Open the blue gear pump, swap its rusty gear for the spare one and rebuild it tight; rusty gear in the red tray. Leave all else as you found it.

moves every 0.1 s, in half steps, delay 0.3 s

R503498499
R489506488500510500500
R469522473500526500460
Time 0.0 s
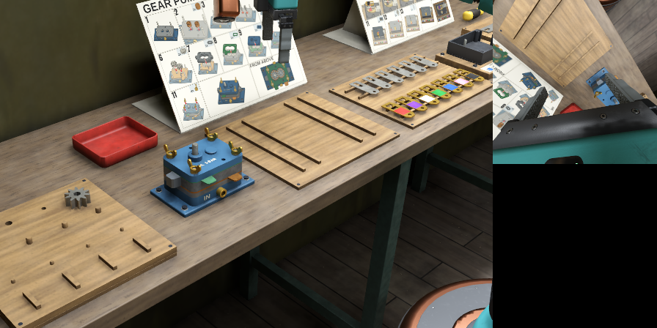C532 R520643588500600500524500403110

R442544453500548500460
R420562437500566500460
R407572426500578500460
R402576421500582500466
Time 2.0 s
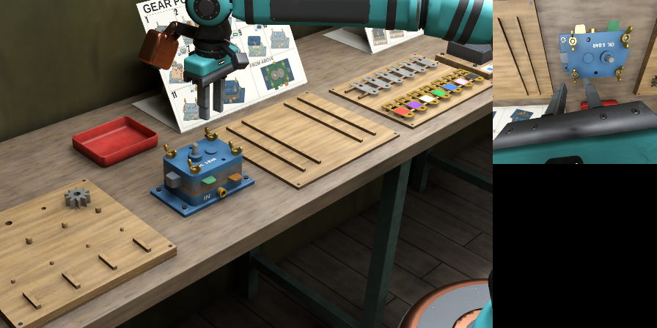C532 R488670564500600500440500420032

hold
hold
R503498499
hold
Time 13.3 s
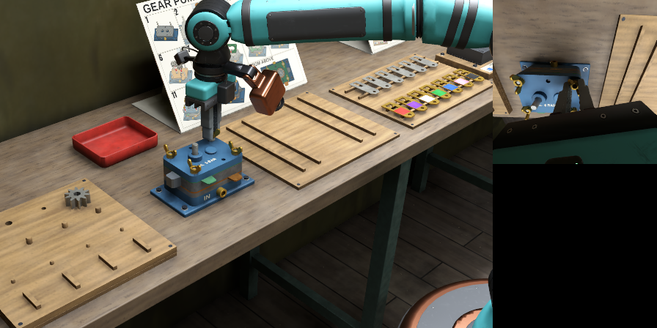C532 R488680564500600500549500587014

hold
R508474488500514500500
R517454476500530500500
R536450451500564500500
R552460429500594500500
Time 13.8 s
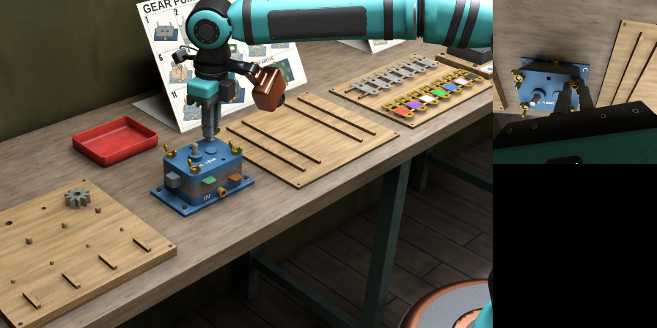C532 R488679564500600500546500589014

R563480414500612500500
R564496410499618502500
R564518410497620501500
R564538410497622501500
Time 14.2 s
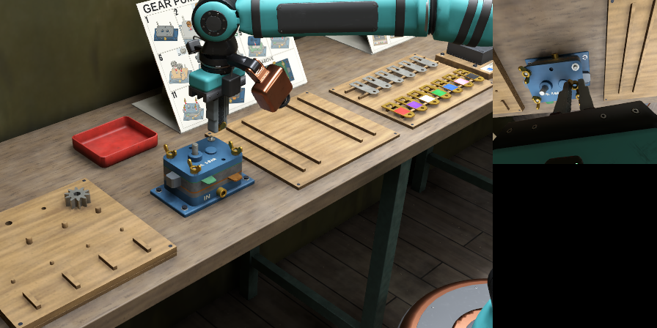C532 R493673558500600501571499570014

R560566417498610499500
R552592429498594499500
R538610450500568500500
R525614468499542502500
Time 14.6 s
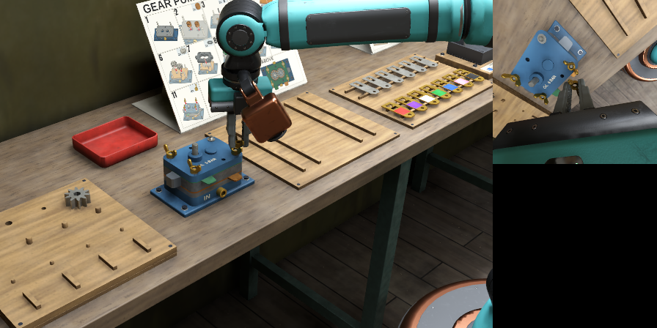C532 R503675543500600501600500508014

R514596484499522502500
R506570494
R503540499
hold
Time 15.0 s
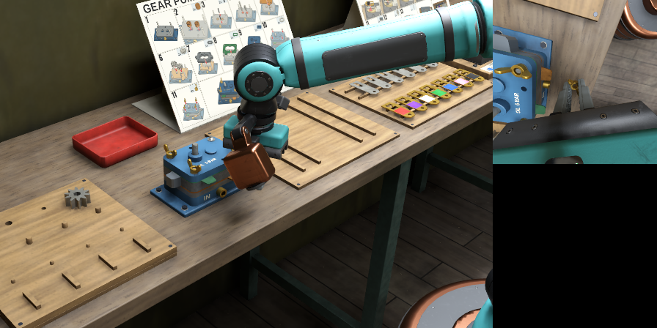C532 R510692533500600501593500463014

hold
hold
hold
hold
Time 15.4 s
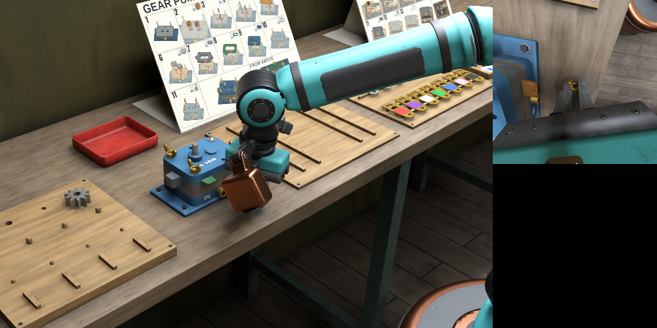C532 R511702532500600500591500459014

hold
R502498501
hold
hold
R502498501500500500518
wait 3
R503492499
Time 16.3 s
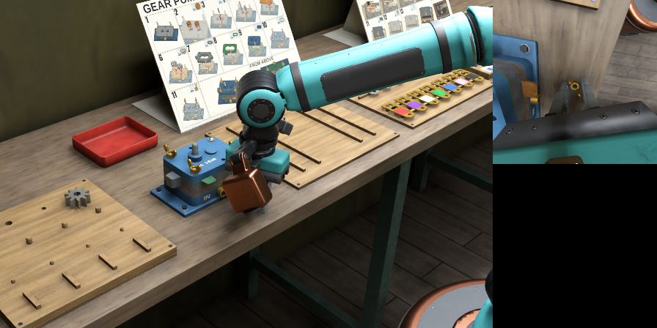C532 R511702532500600500591500459032

R503466499
R500434500500502500500
R496404501500510500500
R485390501500526500500
R464398500500566500500
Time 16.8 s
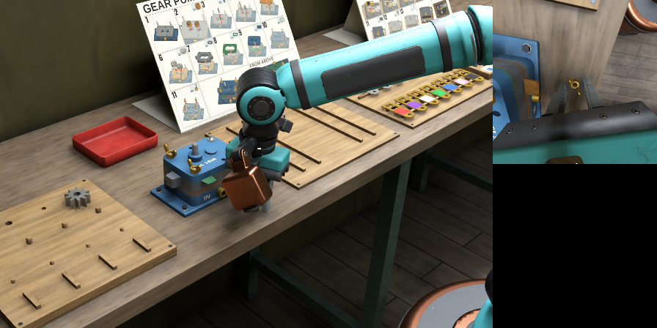C532 R511697532500600500591500459032

R442416502500604500500
R427438503500630500500
R422454505500640500500
R422466505500642500500
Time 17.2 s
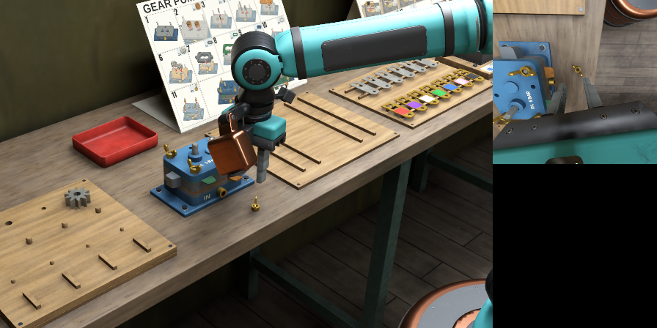C532 R507682532500600500580500440032

R423476503502642501500
R421490503502640501500
R427508503502632501500
R449536502500596500500
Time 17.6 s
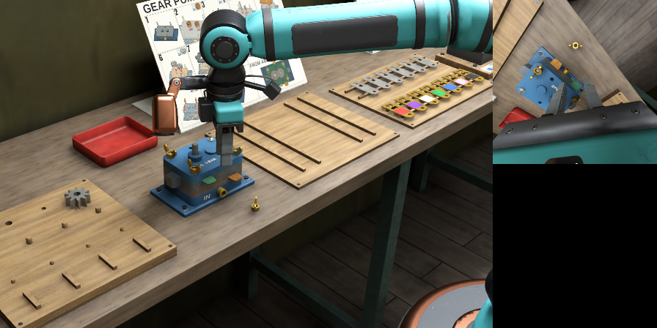C532 R494674533500600500511499401032

R472552501500554500500
R492544499501522503500
R498524499501506503468
hold
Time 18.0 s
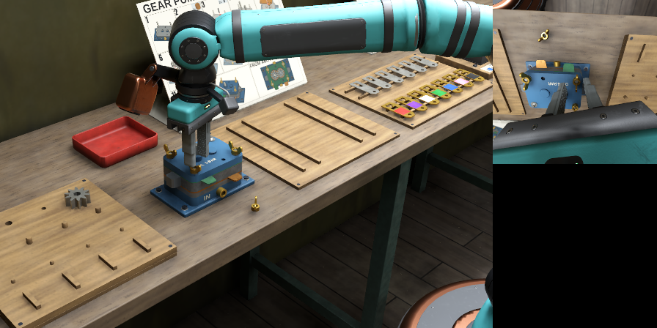C532 R482677533501600500445500417032

R503498499500500500500
R503498499
hold
hold
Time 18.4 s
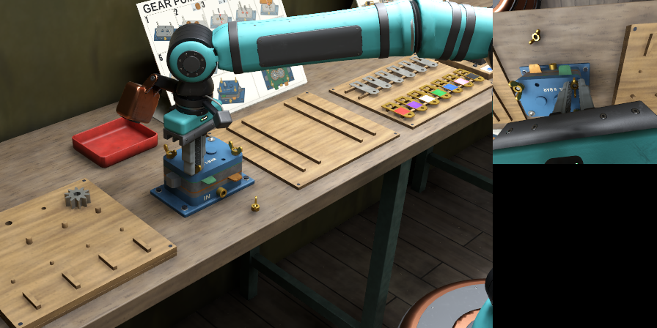C532 R482682534500600500440500420015

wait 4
R503498497500484500500
R503498497500464500500
R503498497500432500500
R503498499500404500500
R503498499500386500500
R503498499500386500524
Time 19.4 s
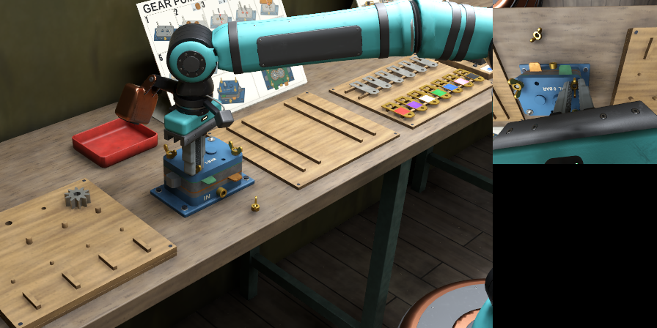C532 R482682533500600500447500416014

R503492499500418500500
R503484497500456500500
R503482492
R501486485
